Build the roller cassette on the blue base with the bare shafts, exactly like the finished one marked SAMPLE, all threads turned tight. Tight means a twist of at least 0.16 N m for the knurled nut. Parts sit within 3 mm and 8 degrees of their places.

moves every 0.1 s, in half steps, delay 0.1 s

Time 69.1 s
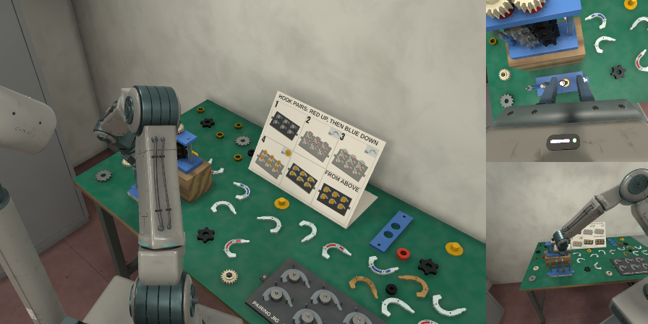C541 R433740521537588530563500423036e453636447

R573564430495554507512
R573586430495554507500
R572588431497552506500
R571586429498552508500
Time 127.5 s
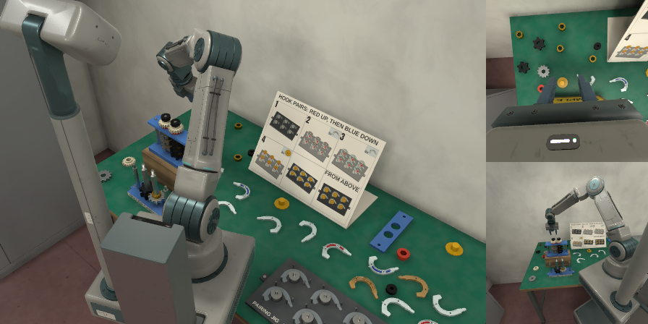C541 R461730591526591531577500436041e484637504

R562586584505496497500
R561584583507496496500
R561584583507498496500
R561584583507498496500
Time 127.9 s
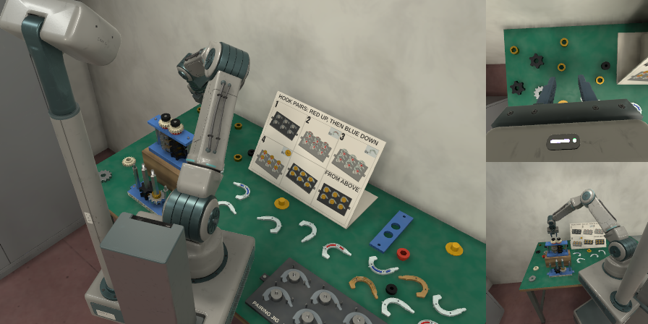C541 R476749610528590535578500437041e489656520

R560586584505498497500
R560584584505498497500
R553578576505498497500
R544570565507498496500
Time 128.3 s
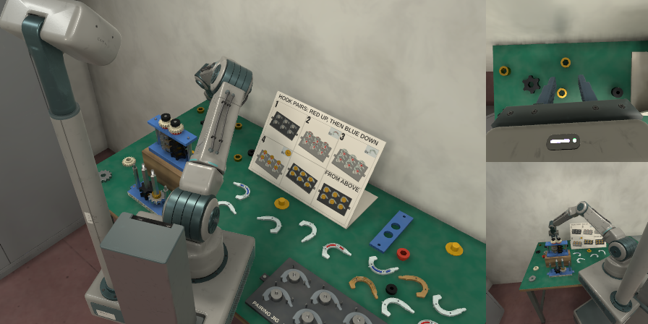C541 R488765626530588537578499438041e490676529

R528556544505498497500e501574522
R515542524
R503522510
R499508503
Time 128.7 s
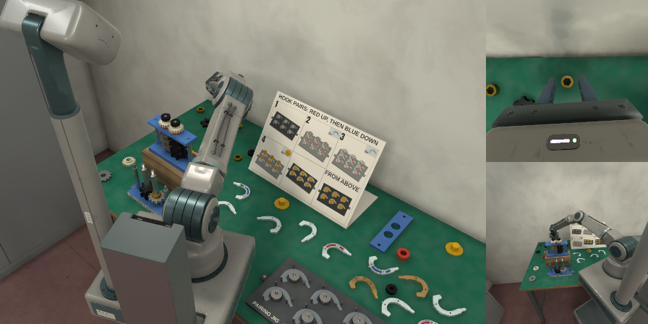C541 R494775634531587539579499439041e490687532

hold
hold
hold
R500522500
